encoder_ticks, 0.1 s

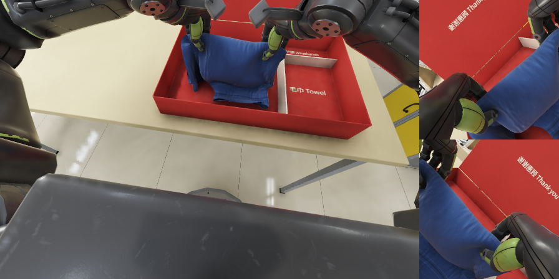R joints 85 37 -67 118 53 -88 61, 498 -78 148, 18 4 -98, 95 24 18, 5, tips 18 40 123, 17 62 126, 4 58 125, -13 54 121, -28 54 110. L joints 97 43 -81 117 60 -75 62, 507 94 150, 18 -6 -98, -95 27 -19, 6, tips 17 -40 123, 17 -62 126, 4 -60 125, -13 -55 122, -27 -55 109. Torso joints 259. Base. Head 9 63. Camera 84 10 428, 45 7 -89, 15 -99 0
3015,2469,1285,3392,2649,1051,2738,5,18,40,123,17,62,126,4,58,125,-13,54,121,-28,54,110,3153,2536,1121,3378,2727,1198,2751,6,17,-40,123,17,-62,126,4,-60,125,-13,-55,122,-27,-55,109,259,0,0,2048,2145,2766

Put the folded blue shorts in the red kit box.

2995,2459,1271,3349,2641,1074,2720,0,20,72,106,20,37,116,5,49,120,-12,51,120,-28,54,110,3143,2522,1094,3332,2732,1225,2729,0,20,-71,106,19,-39,116,4,-49,120,-13,-53,121,-27,-55,109,260,0,0,2048,2145,2766
